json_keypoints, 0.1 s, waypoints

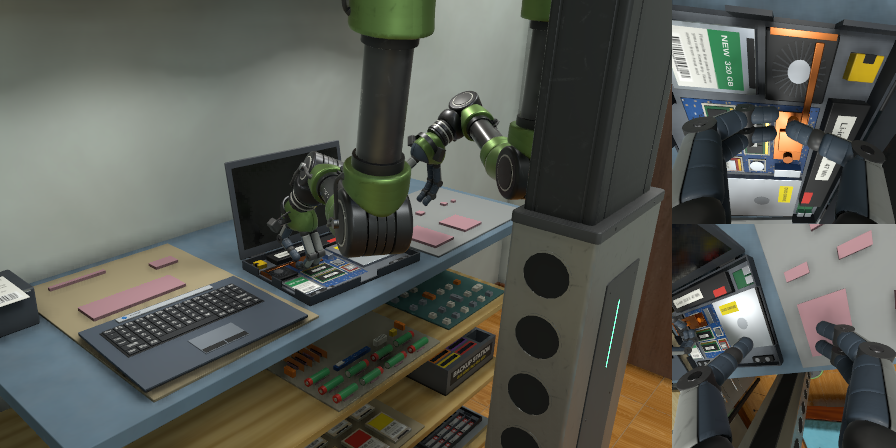R 410 -312 970, 19 25 -95, -24 -92 -30, 70, tips 0 -44 146, 12 43 147, -12 43 147. L 477 -7 866, 2 -1 -100, 100 -8 2, 7, tips 0 10 125, 12 -13 130, -12 -14 131. Base. Camera -419 865 1441, 63 -69 -36, -74 -68 2
{"right": {"points": [386.6, -342.9, 1083.9, 420.6, -270.9, 983.5, 399.3, -353.8, 956.9], "thumb": [0.0, -43.7, 145.5], "index": [11.5, 43.0, 147.0], "middle": [-11.5, 43.0, 146.8]}, "left": {"points": [475.0, -6.2, 985.8, 490.3, -8.1, 866.0, 463.4, -6.0, 865.6], "thumb": [0.0, 10.3, 124.6], "index": [11.5, -13.4, 130.4], "middle": [-11.5, -14.1, 130.8]}, "base": [0.0, 0.0, 0.000]}

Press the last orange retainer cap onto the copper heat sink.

{"right": {"points": [387.0, -342.5, 1084.0, 421.0, -270.7, 983.4, 399.7, -354.1, 957.0], "thumb": [0.0, -44.0, 145.5], "index": [11.5, 43.4, 147.0], "middle": [-11.5, 43.4, 146.9]}, "left": {"points": [474.1, -4.8, 971.5, 492.3, -6.1, 851.5, 455.1, -3.7, 851.6], "thumb": [0.0, 20.9, 133.5], "index": [11.5, -13.0, 129.6], "middle": [-11.5, -14.2, 130.8]}, "base": [-0.1, -0.5, 0.000]}
